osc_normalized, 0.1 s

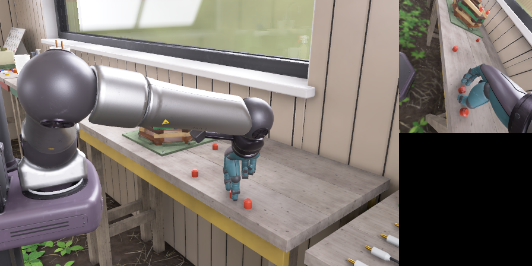R 443 -125 20, 0 0 -100, 31 95 0, 31, tips 15 24 125, 24 70 126, 6 70 126, -10 40 66, -22 39 60. Base. Camera 91 -819 422, 34 88 -32, 93 -36 -1

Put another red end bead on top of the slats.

[0.000, 0.000, 0.000, 0.000, 0.000, 0.000, 0.36, 0.000, 0.000, 0.000, 0.000, 0.000, 0.000, 0.000, 0.000, 0.000, 0.000, 0.000, 0.000, 0.000, 0.000, 0.000, 0.000, 0.000, 0.000]
